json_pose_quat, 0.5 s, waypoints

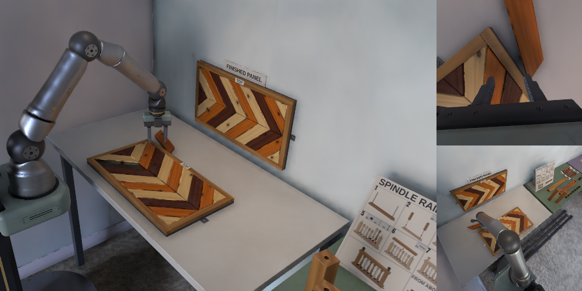R 558 -5 57, -1 -1 -100, 87 -50 0, 53. Base. Camera -310 -1264 888, 61 62 -49, 74 -67 6
{"arm": {"position": [0.558, -0.005, 0.057], "rotation": [0.003, 0.865, 0.501, -0.009], "gripper": 0.053}, "base": [0.000, 0.000, 0.000]}

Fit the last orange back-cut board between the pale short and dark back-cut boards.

{"arm": {"position": [0.626, 0.026, 0.033], "rotation": [0.001, 0.799, 0.601, -0.001]}}
